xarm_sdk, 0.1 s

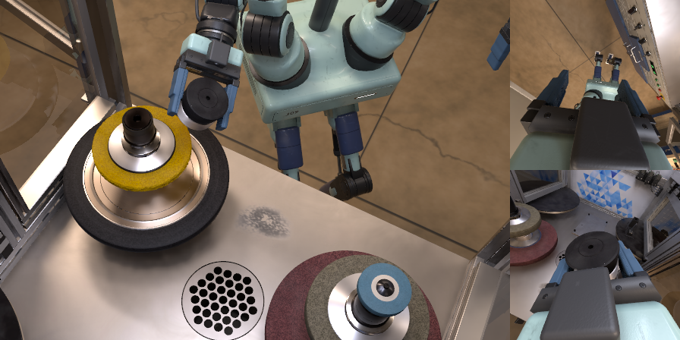R 281 -432 348, 83 -45 -33, -31 -86 40, 74. L 297 173 333, 0 0 -100, 0 -100 0, 94. Camera 851 -573 1160, -47 21 -86, 31 95 6
right.set_servo_cartesian([280.7, -431.8, 348.2, 129.7, -58.9, 26.0])
right.set_gripper_position(671)
left.set_servo_cartesian([297.4, 173.2, 332.8, -180.0, 0.0, 0.0])
left.set_gripper_position(850)

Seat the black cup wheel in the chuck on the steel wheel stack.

right.set_servo_cartesian([270.6, -449.0, 360.3, 134.5, -67.0, 13.2])
right.set_gripper_position(580)
left.set_servo_cartesian([297.4, 173.5, 332.8, -180.0, 0.0, 0.0])
